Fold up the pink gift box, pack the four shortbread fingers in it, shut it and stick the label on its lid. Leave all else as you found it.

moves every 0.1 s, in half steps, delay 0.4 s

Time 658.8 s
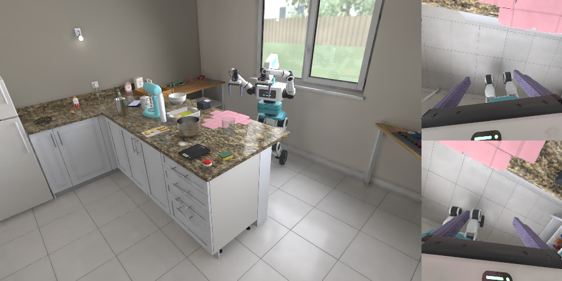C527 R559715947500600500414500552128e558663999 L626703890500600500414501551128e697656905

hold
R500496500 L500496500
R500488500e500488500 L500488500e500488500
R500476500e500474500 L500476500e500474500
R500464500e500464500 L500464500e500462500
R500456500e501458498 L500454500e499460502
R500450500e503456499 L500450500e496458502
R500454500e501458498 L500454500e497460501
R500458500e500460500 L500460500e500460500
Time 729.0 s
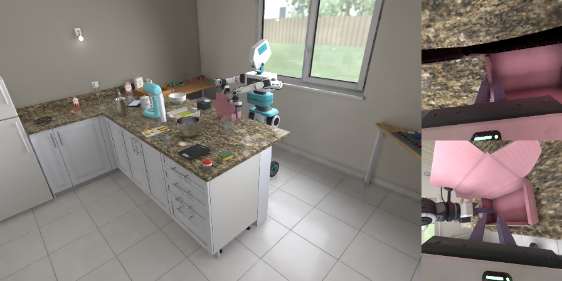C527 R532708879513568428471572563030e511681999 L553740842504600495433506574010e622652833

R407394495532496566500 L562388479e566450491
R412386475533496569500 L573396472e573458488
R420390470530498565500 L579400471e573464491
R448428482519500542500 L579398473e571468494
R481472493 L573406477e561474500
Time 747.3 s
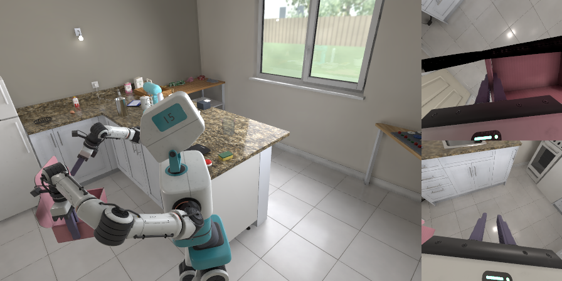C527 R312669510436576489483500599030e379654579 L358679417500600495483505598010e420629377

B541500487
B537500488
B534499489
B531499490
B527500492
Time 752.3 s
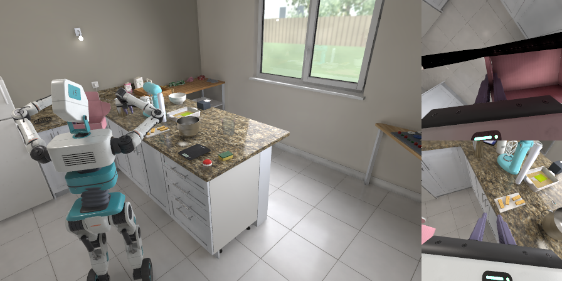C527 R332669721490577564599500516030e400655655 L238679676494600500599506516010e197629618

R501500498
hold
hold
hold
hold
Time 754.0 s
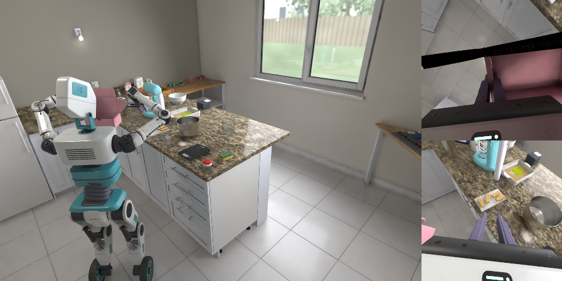C527 R364669726505576564600500493030e416655646 L263679703495600501600505493010e210629656

L502500501 B536497420
B536497420
B535498422
B534498425
B532498428
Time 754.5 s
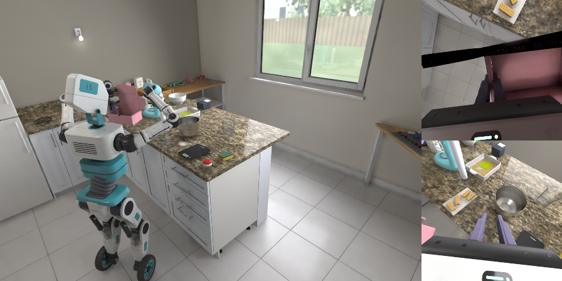C527 R407669720523576560593500464030e433655629 L303679728495600502593505465010e239629698

B530498433
B527498439
B524498446
B520499454
B516500463
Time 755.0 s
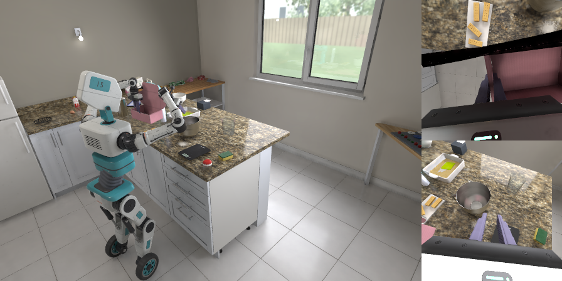C527 R447669701540576551578500438030e444655608 L351679740496600504578506438010e277629729

R497498501 L497498501 B512500473
R496498502 B508500483
R498500503 L497498501 B504500492
hold
hold
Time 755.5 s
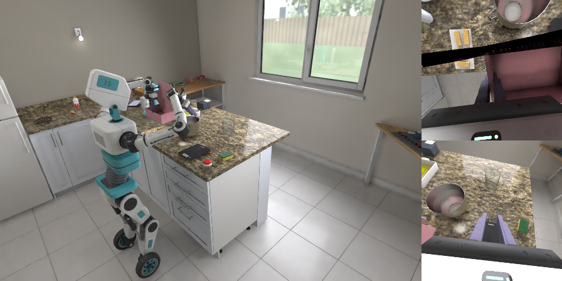C527 R463669689547576545569500427030e447655595 L373679741496600504569506428010e302629741

L498500499
hold
hold
hold
R479550480484500514500 L500510500
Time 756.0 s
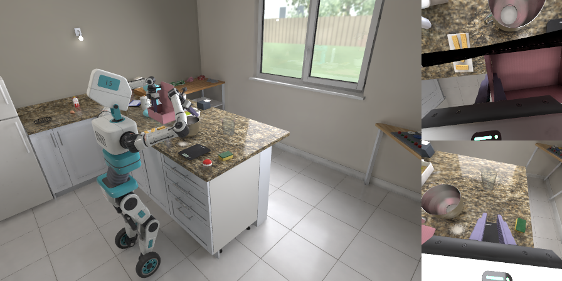C527 R464669688547576544568500426030e448654595 L375679741497600504568505427010e304629743

R458600461470502526500 L503522499
R446620458464502532500 L504526500
R441618462464502532500e502512513 L503526499
R433612471464500532500e501510522 L503524499
R425606480466502533500e498504534 L503524499
R420606489467502531500e497510547 L502526501
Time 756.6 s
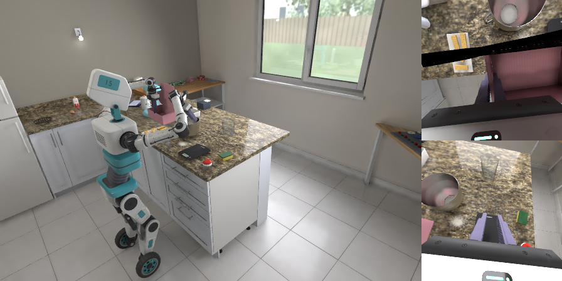C527 R458683682538587532567498426030e448658596 L375682741497600504568505427010e304631744

R426594495469502528500e497524552 L502524501498500499500
R453556497481500516500 L502512501
R485518498494500506500 L500504500
R498500499
hold
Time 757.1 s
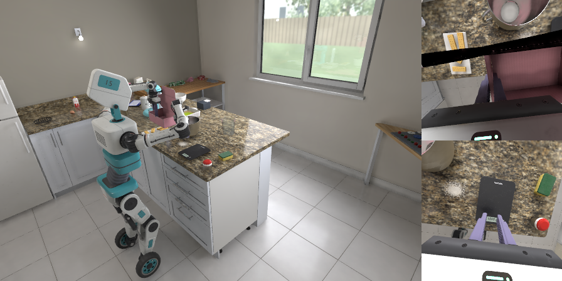C527 R439713676510600500567494426030e448662606 L376689741497600504568505427010e304633745

hold
R500500500
L501526498
L501572498
L500608500e499534521
L501618503e502536520
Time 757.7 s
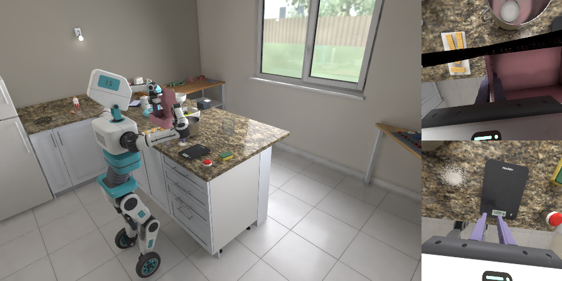C527 R435718676505600495567493427030e448663607 L376691741497600504568505427010e304634745

L500616500e505540519
L500614500e508542517
L500610500
L501602498
L501580498
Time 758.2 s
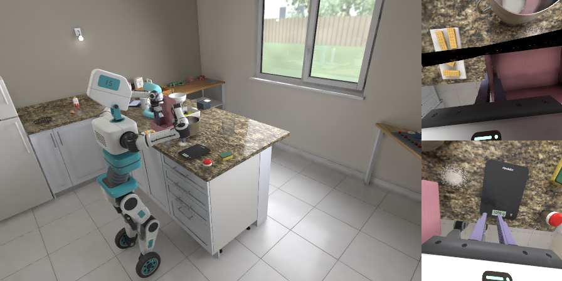C527 R435718676505600495568493427030e448663607 L376714741497600504568505427010e304642750

L500550500
L500524500
L497510501
hold
hold
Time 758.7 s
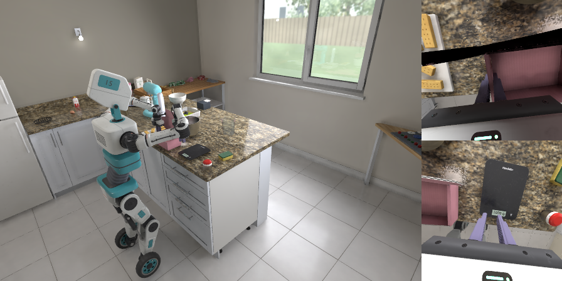C527 R435718676505600495567493427030e448663607 L376740741497600504568505427010e307653753

L500500500503500502531
hold
hold
L500502500
hold
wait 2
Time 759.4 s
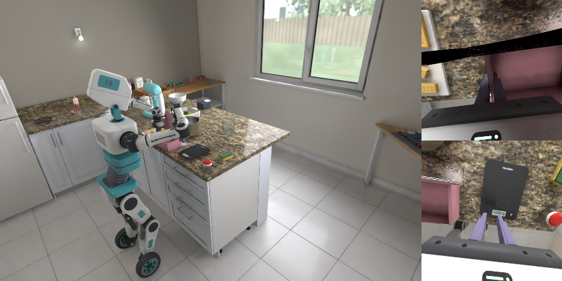C527 R435718676505600495567493427030e448663607 L376742741498600503568503427010e307653754

hold
L500494500
L500470500
L500442500e491468492
L500418500
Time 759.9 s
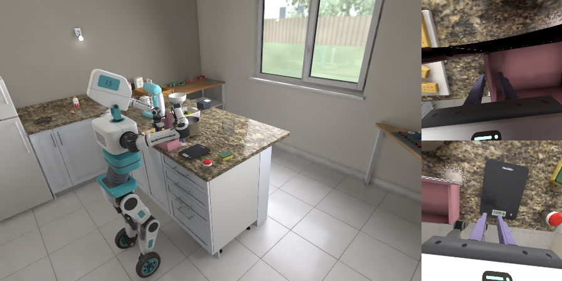C527 R435718676505600495567493427030e448663607 L376743740497600504568505427041e307653754

L497408505
L477422526499502502500
L454444549497504501500
L436474571497504498500
L428500583497504498500e417520510
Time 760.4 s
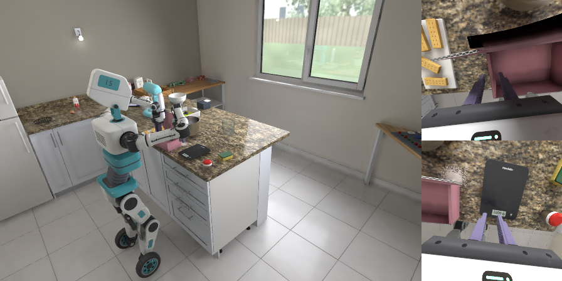C527 R435718676505600495568493427030e448663607 L376726741498600504568505427041e304646752

L439512596497506498500e435522507
L463512604497506498500
L501514606498504499500
L539514606500504500500
L563514600502504501500
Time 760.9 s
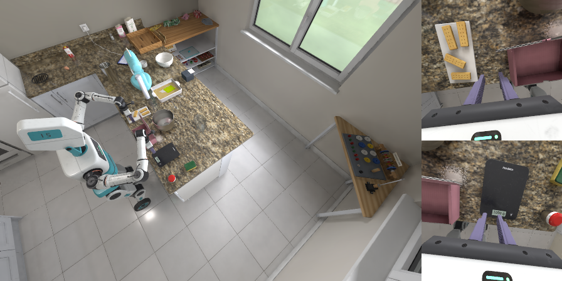C561 R379814399505600495561493421030e386759329 L311816489500600501559501419041e236745488

L579518587502504501500e611514484
L573538573
L559554557504502500500
L533542532
L515516510
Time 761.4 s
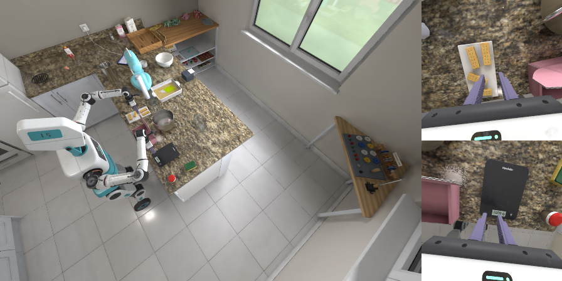C561 R379814399505600495561493421030e386759329 L322820516500600498555499417041e253751488

hold
L503500499501500498500
hold
L503504499
L508528497500502500500
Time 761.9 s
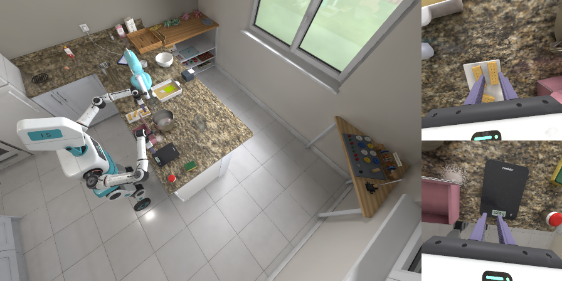C561 R379814399505600495561493421030e386759329 L330827523499600500555500416041e266757485

L513552497500504500500
L509556500
L504544502
L500524500
hold
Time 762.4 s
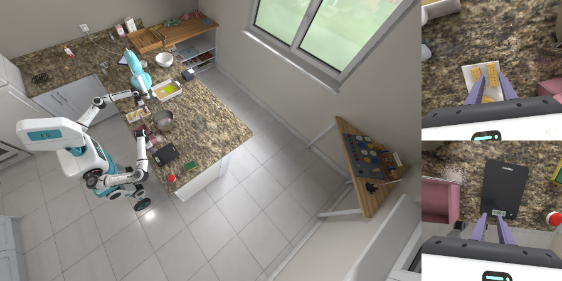C561 R379814399505600495561493421030e386759329 L331833523500600500553500415041e267760485

hold
hold
L500500500500500500497
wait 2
L500500500500500500497
hold
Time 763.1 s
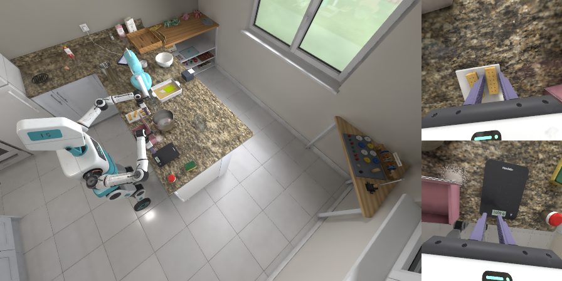C561 R379814399505600495561493421030e386759329 L332839523500600500553500415041e268763485

L500500500500500500497
hold
L500500500500500500497
hold
L500500500500500500497
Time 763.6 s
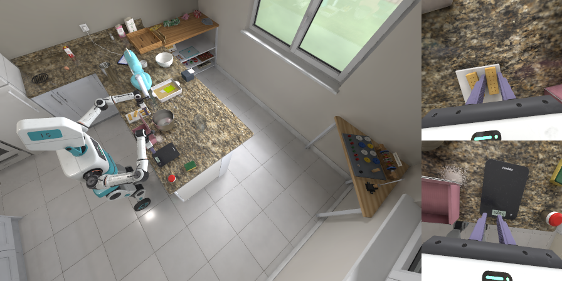C561 R379814399505600495561493421030e386759329 L332839523500600500553500415032e268763485

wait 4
L500476500
L499448497e497468496
L487418487
L471406472500498500500
L452428453
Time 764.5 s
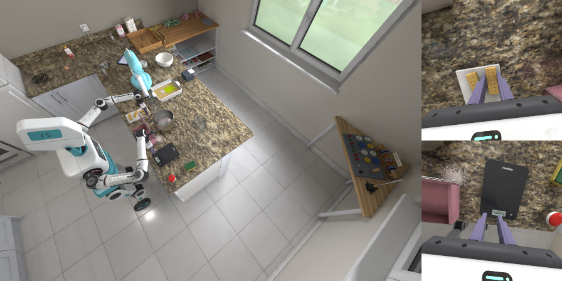C561 R379814399505600495561493421030e386759329 L332839523500600500553500415030e268762485

L434464435500498500500
L424482424499496502500e394476514
L419486412497496501500e398480507
L431490398497496501500e414488501
L458494384497496501500e452492498
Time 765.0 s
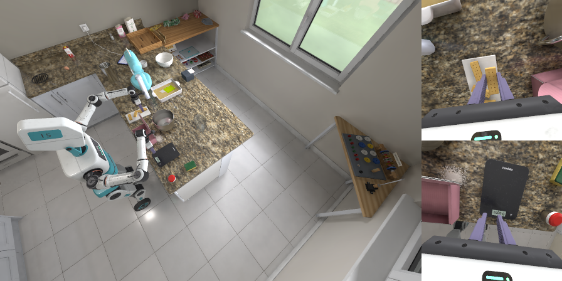C561 R379814399505600495561493421030e386759329 L324820515500600501554500416030e251750488

L494496378496496503500e496486496
L530498378496496503500e542478492
L559498384497496501500e576472487
L576500393497496501500e596470479
L587500403497496501500
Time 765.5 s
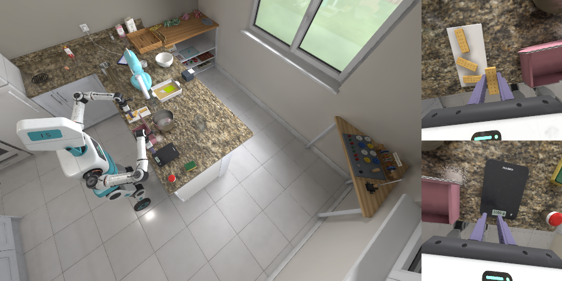C561 R379814399505600495561493421030e386759329 L308817489501600501557500418030e233746488

L595498409
L597498410498498499500
L597496410498496499500e607492444
L592506416e598496440
L583526425499498497500
